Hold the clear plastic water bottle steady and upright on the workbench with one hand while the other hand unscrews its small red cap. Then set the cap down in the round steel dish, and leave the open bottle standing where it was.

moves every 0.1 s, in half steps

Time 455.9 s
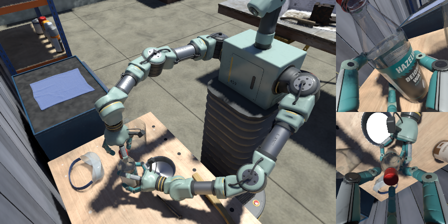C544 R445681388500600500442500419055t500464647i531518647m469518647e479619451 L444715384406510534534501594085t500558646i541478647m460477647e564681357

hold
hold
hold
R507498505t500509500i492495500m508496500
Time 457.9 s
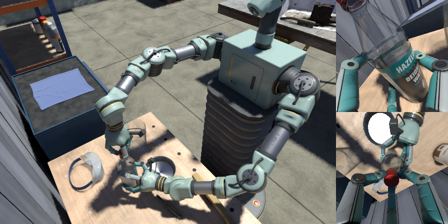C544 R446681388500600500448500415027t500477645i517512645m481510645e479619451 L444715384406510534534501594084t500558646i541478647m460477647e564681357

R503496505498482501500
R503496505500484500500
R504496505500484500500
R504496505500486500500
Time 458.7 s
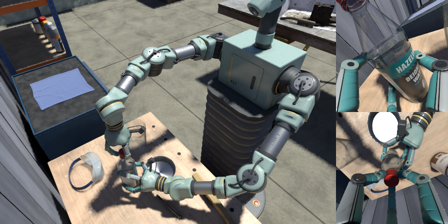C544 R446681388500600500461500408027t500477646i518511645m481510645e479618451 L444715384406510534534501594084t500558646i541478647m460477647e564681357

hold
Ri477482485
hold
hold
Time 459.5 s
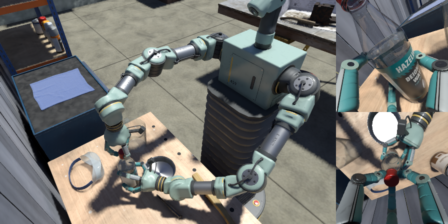C544 R445681388500600500461500408027t500477646i519511645m482511645e479619451 L443715384406510534534501594084t500558646i541478647m460477647e564681357

hold
R504494505498494501500t500520490i479483486m521486487
R504494505498484501500t500518491i481484487m519487488
R503494505500470500500t500517492i482485488m518488489
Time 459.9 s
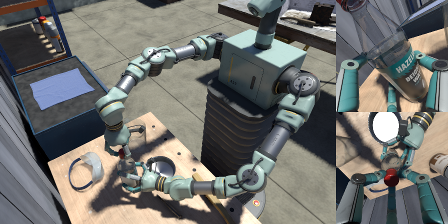C544 R446681388500600500466500406028t500477646i519510645m482510645e479618451 L444715384406510534534501594084t500558646i541478647m460477647e564681357

R503494505500454500500i483486489m517488490
R503494505500434500500t500516493i484486490m517489491
R505494506498416501500m516489491
R505494506498396501500
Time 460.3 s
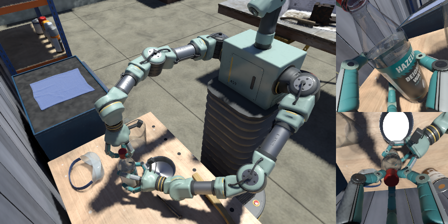C544 R446681388500600500505500400028t500477646i519510646m481510645e479618451 L443715384406510534534501594084t500558646i541478647m460477647e564681357

R503494507500380500500i485487490
R503494505500368500500
R503494505500364500500i485487491m515489492
R504494505498364501500
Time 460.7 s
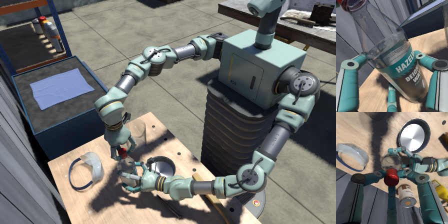C544 R445681388501600500572500431028t500477646i519510646m481510645e479618451 L443715384406510534534501594084t500558646i541478647m460477647e564681357

R504494505498364501500
R504494505500364500500
R503494505501364502500
R503494505501364502500
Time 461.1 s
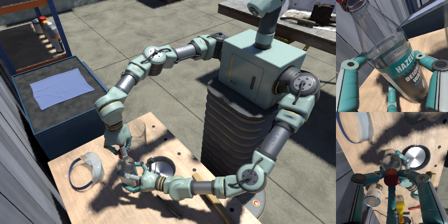C544 R445681388500600500600500504028t500477646i519510646m481510645e479617450 L443715384406510534534501594084t500558646i541478647m460477647e564681357

R504494505498364501500
R504494505500364500500
R504494505500364500500
R503494505500364500500
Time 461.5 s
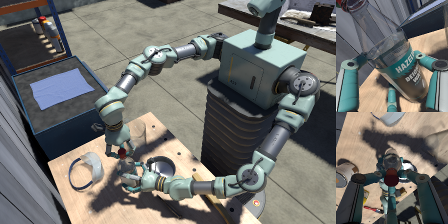C544 R446681388500600501567499574028t500477646i519510646m481510646e479617450 L443715384406510534534500594084t500558646i541478647m460477647e564681357

R504494505498364501500
R504494505498364501500
R504494505500364500500
R503494505500364500500
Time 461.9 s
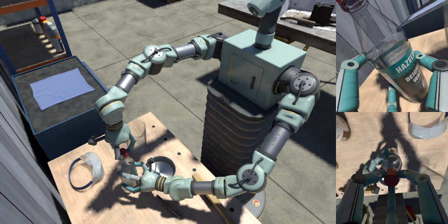C544 R445681388500600500494500600028t500477646i519510646m481510646e479616451 L443715384406510534534500594084t500558646i541478647m460477647e564681357

R504494505500364500500
R504494505500364500500i486486491
R504494505500364500500
R504496505500364500500
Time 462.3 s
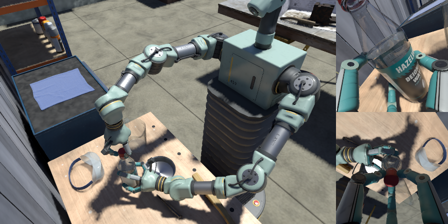C544 R445680388500600500424500565028t500476646i519510645m481510645e480616451 L444715384406510534534501594084t500558646i541478647m460477647e564681357

R504498505500364500500
R504498505500362500500
R503498505500368500500
R504498505500394500500
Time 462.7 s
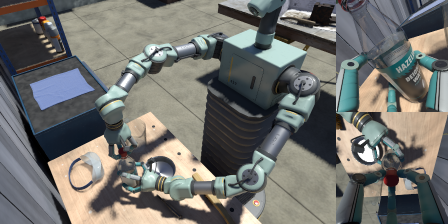C544 R445680388500600500400500492028t500476646i519510645m482510645e480615451 L444715384406510534534501594084t500558646i541478647m460477647e564681357

R504498505500424500500
R504492505500458500500
R504488505
R504482503
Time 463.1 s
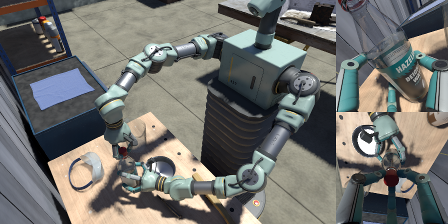C544 R446679388500600500406500467028t500476646i519510645m482510645e480615451 L444715384406510534534501594084t500558646i541478647m460477647e564681357

R504482505
R504486505t500516493m514488492
hold
hold
hold
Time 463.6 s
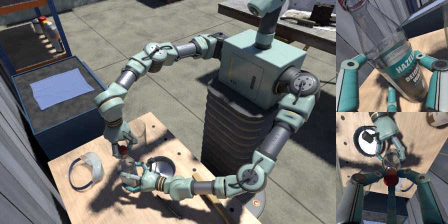C544 R446677388500600500405500467028t500476646i519510645m481510645e480614451 L444715384406510534534501594084t500558646i541478647m460477647e564681357

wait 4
R504490503 Lt500492500i497505500m502505500
R506482504t500517492i485487490m515488491 Lt500501500i500500501m500500501
R518468509 Lt500501500i501499500m499499500
R535462517 Lt500502500i502499500m497499500
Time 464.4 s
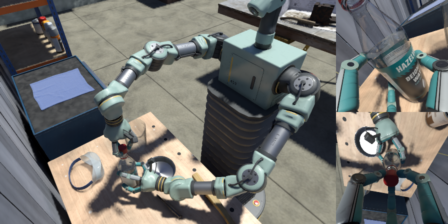C544 R447674388500600500406500467028t500476646i519509645m481510645e480612451 L444715384406510534534501594088t500560646i543476648m460475647e564681357

R552468524 Lt500503500i503499499m496499499
R565482529499500498500 Lt500506500i511494499m488495499
R573494531 L504494505501500502500t500510500i516490498m481491499
R575500530 L505492502502500504500t500505500i512492499m486493499
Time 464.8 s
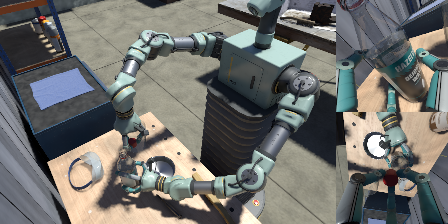C544 R457671392500600500406500467028t500476646i519509645m481509645e477605460 L444715385406509534534501594114t500569646i555469647m445469647e564682357

R575504530 L509490500503500507500t500499500i505496499m494497499
R574506529 L513488498505500511500t500496500
R573508527 L513488498505500511500i499500500m501500500
R571510528 L512490501505500511500
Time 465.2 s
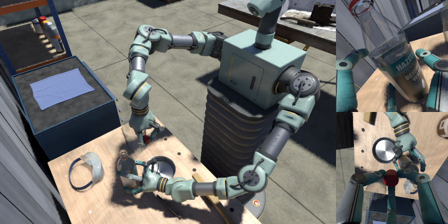C544 R469673397500600499405500467028t500476646i519509645m481509645e474603467 L445714384406503534534500594115t500566646i557467646m443467646e565683358

R563510525 L509492500
R553510521 L505494502503500505500
R536506516
R525504510 L504496503
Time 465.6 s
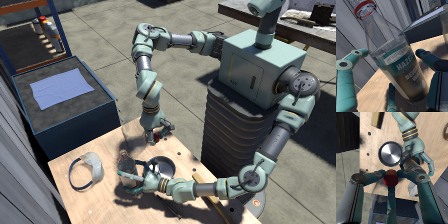C544 R477675400500600499405500467028t500476646i519509645m481509645e473602469 L446713384406500534534500594115t500566646i557467646m443467646e566684358

hold
R509500505502500499500t500518492i486487492
hold
R504498503
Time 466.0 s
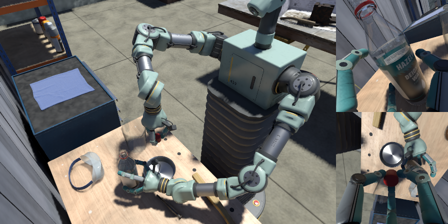C544 R479675400500600500405500467028t500476646i519509645m481510645e473602470 L446713384406500534534500594115t500566646i557467646m443467646e566685358

hold
Rm514487491
hold
hold
R500496500
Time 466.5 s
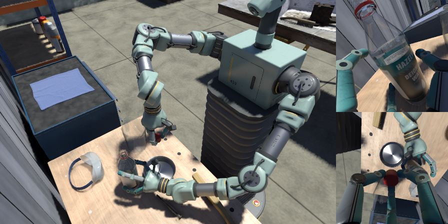C544 R478675400501600500405501467028t500476646i519509645m481509645e473602469 L446713384406500534534500594115t500566646i557467646m443467646e566685358

hold
hold
R503498501
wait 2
Lt500484502i489507501m511507501
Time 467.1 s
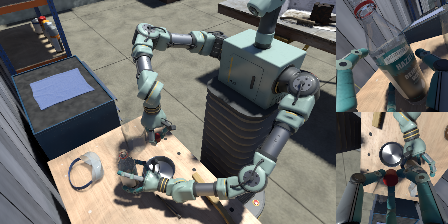C544 R478675400500600500405501467028t500476646i519509645m481509645e473602469 L446713384406500534534500594115t500566646i557467646m443467646e566685358

hold
Lt500484501i489507501m511506501
Lt500484500i489507500m510506500
Lt500484500m510507500
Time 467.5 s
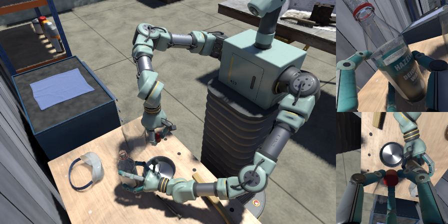C544 R478675400500600500405501467028t500476646i519509645m481509645e473602469 L446713384406500535535500594095t500555648i548471647m454471647e566685358

Lt500484500m507507500
Lt500482499i492508500m504506500
Lt500482499i494508500m502506500
Lt500482499
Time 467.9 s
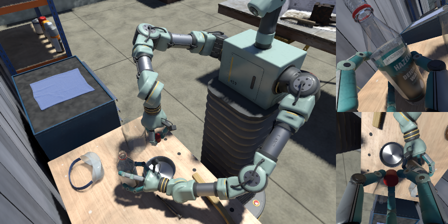C544 R478675400500600500405501467028t500476646i519509645m481509645e473602469 L446713384406500535535499594092t500553649i547470647m455471647e566684358

hold
hold
Rt500518491m513488492 L502492499
L502486499
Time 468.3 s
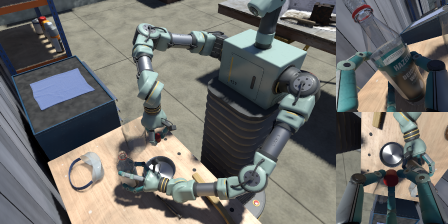C544 R478675400500600500405501467028t500476646i519509645m481509645e473602469 L446713384406500535535499594092t500552649i547470647m455471647e566684358

L502478499
L502470499
L504464494499500503500
L506466484
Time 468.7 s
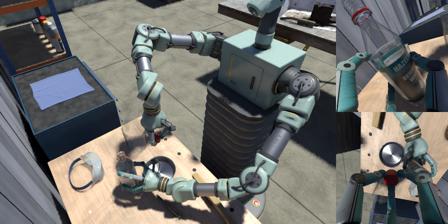C544 R478675400501600500405501467028t500476646i519509645m481509645e473602469 L445710383406500534534500594092t500551649i546468647m453471647e567683356

L510472471
L511480463
L511490459
L510498457
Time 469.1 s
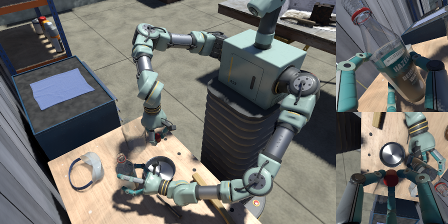C544 R478675400500600500405501467028t500476646i519509645m481509645e473602469 L447708377406500534534500594092t500551649i546468647m453471647e568680353

L508504461
L508510471
L507512483
L505516493
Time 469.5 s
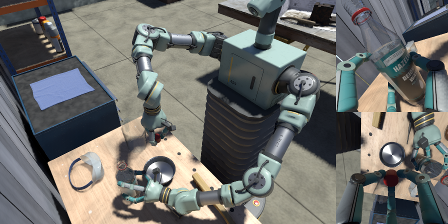C544 R478675400501600500405501467028t500476646i519509645m481509645e473602469 L448710371406500534534500594092t500551649i546468647m453471647e567679352

L504514498
L503512501
hold
L504502503
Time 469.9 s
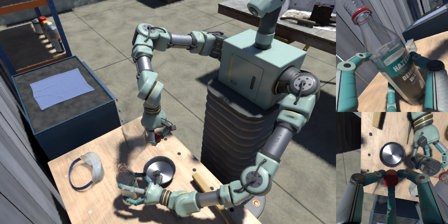C544 R478675400500600500405501467028t500476646i519509645m481509645e473602469 L448713371406500534534500594092t500551649i546468647m453471647e566680354

hold
L504500503
hold
hold
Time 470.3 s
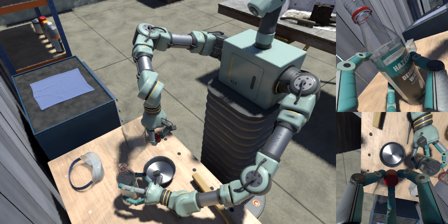C544 R478675400500600500405501467028t500476646i519509645m481509645e473602469 L448713371406500534534500594092t500551649i547468647m454470647e566680354

R501500502 L503500501t500496499i497505500m502504500
R501502502 Lt500499500i499500500m499500500
R501508502 Lt500501500i501499500m498499500
R501516502 Lt500501500i502498500m497498500
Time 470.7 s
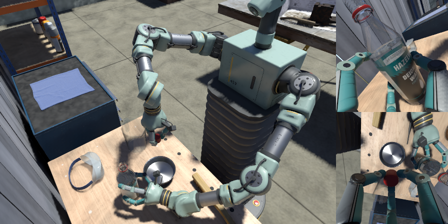C544 R478675400500600500406501467028t500476646i519509645m481509645e473603469 L448713371406500534534500594095t500554649i547468647m454470647e566680354

R503524501 Lt500502500i504498500m495498500
R504530503 Lt500508500i508497500m491497500
R504536503 Lt500514499i510497500m489496500
R503542501 L505496502t500514497i509499499m491497499
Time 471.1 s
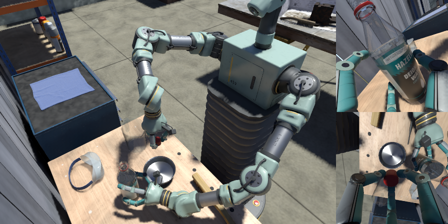C544 R478681400501600500405501467028t500476646i519509645m481509645e472606468 L448713370406500534534500594113t500563649i555465648m445466647e566680354

R501550502 L511494499t500507498
R501556502498500501500 L521492497t500501499
R504564503 L538490486
R504572503 L557486475m499500500
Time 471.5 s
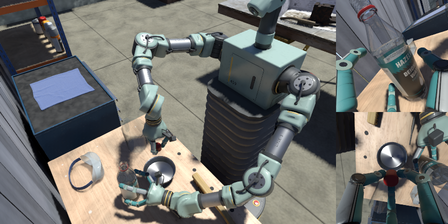C544 R478690400500600500406500467028t500476646i519509645m481509645e471612468 L450713369406500534534500594123t500570647i560465647m440465646e569680352

R504580503 L571480463
R503586501 L578472455
R501590502 L578466446
R501594502 L574462442
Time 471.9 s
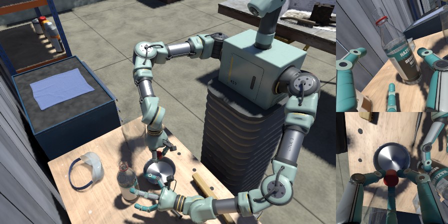C544 R478705400500600500405500467028t500476646i519509645m481509645e470621466 L462710362406500534534500594124t500570647i560465647m439465647e582678343

R502594504 L563462447
R502590504 L551466458
R502582504 L535474472
R499574503 L523482482
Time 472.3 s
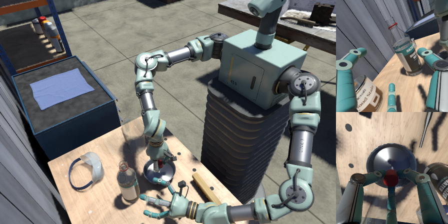C544 R478721400500600500405500467028t500476646i519509645m481509645e470632464 L472704353406500534534500594124t500570647i560465647m439465647e591672336

R499562503 L512490492
R500552504
R502542504
R502534504
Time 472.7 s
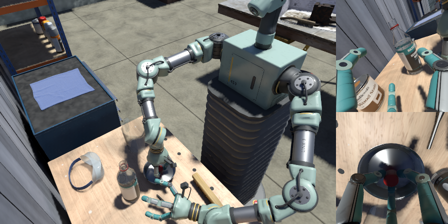C544 R478731400500600500405500467028t500476646i519509645m481509645e471639462 L473703352406500534534500594124t500570647i560465647m439465647e592671335

R501522502
R502514504
hold
R502502504
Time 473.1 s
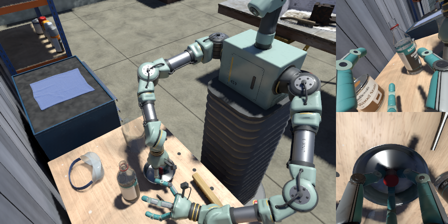C544 R478734400500600500406500467028t500476645i519509645m481509645e472641462 L473703352406500534534500594124t500570647i560465647m439465647e592671335

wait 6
Rt500510497i493494497m506493497
Rt500499500i499500500m501500500
Rt500498500i501501500m499501500
Rt500497500i503501500m498501500
Rt500497500i504501500m497502500
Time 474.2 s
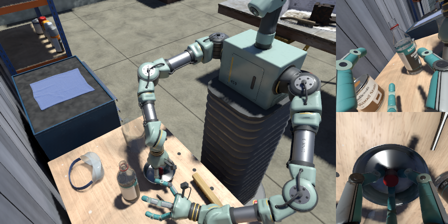C544 R478734400500600500406500467032t500474645i521511645m480510645e472641462 L473703352406500534534500594124t500570647i560465647m439465647e592671335

Rt500492501i509505501m491505501
Rt500490501i510506501m490507501
Rt500489501i510507501m489507501
Rt500491501i509506501m491507501
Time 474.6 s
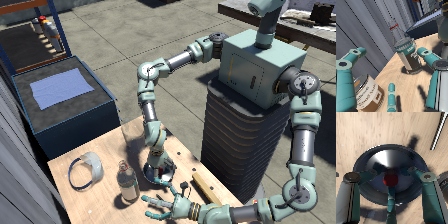C544 R478734399500600500406500467052t500464646i529516646m471516645e472641462 L473703352406500534534500594124t500570647i560465647m439465647e592671335

Ri507505501m493505501
Rt500501500i498500500m501500500 L499498503
Rt500510498i488493497m512493497
R500498504t500517495i479488493m520488493
